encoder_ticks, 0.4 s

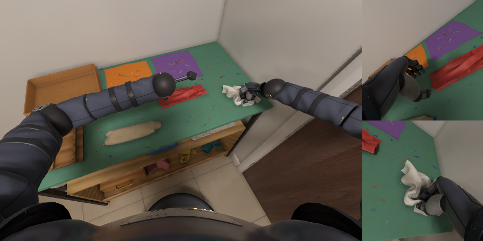R joints 60 53 -84 83 44 -39 51, 619 -312 796, 2 4 -100, 100 1 2, 0, tips 15 35 125, 23 48 125, 3 48 126, -12 47 122, -27 49 110. L joints 58 24 -76 101 17 -95 91, 580 79 893, 15 1 -99, -91 -38 -14, 45, tips 15 -17 124, 21 -77 125, 4 -77 125, -12 -77 122, -27 -79 110. Torso joints 708. Base. Head 0 58. Camera 118 0 1405, 53 0 -85, 0 -100 0
2728,2646,1089,2995,2553,1603,2625,0,15,35,125,23,48,125,3,48,126,-12,47,122,-27,49,110,2713,2319,1186,3193,2236,971,3085,45,15,-17,124,21,-77,125,4,-77,125,-12,-77,122,-27,-79,110,708,0,0,2048,2049,2709

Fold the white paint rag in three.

2731,2648,1091,3001,2554,1598,2624,0,20,72,108,18,30,116,5,39,121,-12,47,122,-27,48,110,2713,2319,1187,3194,2236,971,3085,45,15,-17,124,21,-77,125,4,-77,125,-12,-77,122,-27,-79,110,708,0,0,2048,2050,2708
